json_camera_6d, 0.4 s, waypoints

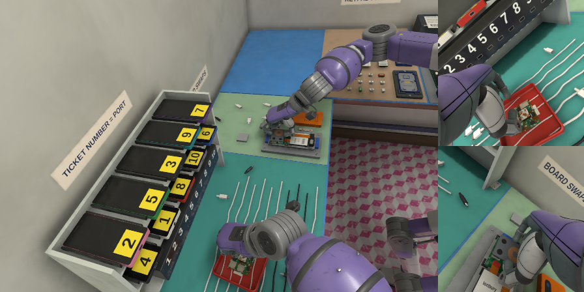R 203 -36 956, 14 68 72, -95 -12 30, 23, tips 17 20 107, 17 72 108, 6 45 64, -10 43 57. L 52 250 669, 15 68 71, 88 24 -42, 12, tips 18 -28 107, 18 -66 108, 6 -44 74, -10 -40 66. Base. Camera 719, -15 -68 -71
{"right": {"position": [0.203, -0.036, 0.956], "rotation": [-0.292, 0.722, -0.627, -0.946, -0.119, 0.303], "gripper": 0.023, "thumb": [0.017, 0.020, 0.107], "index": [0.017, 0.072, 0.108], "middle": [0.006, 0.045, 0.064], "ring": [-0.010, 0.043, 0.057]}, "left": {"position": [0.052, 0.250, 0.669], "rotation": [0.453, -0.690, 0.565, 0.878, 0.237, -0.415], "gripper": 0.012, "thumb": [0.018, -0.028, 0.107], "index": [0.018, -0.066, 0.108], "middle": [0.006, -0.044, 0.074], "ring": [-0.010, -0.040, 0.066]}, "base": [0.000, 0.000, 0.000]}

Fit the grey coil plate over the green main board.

{"right": {"position": [0.204, -0.030, 0.962], "rotation": [-0.292, 0.722, -0.627, -0.946, -0.120, 0.302], "gripper": 0.008, "thumb": [0.017, 0.029, 0.105], "index": [0.019, 0.063, 0.105], "middle": [0.006, 0.045, 0.064], "ring": [-0.010, 0.043, 0.057]}, "left": {"position": [0.052, 0.251, 0.669], "rotation": [0.453, -0.690, 0.565, 0.878, 0.237, -0.415], "gripper": 0.012, "thumb": [0.018, -0.027, 0.106], "index": [0.018, -0.066, 0.108], "middle": [0.006, -0.044, 0.075], "ring": [-0.010, -0.040, 0.066]}, "base": [0.000, 0.000, 0.000]}
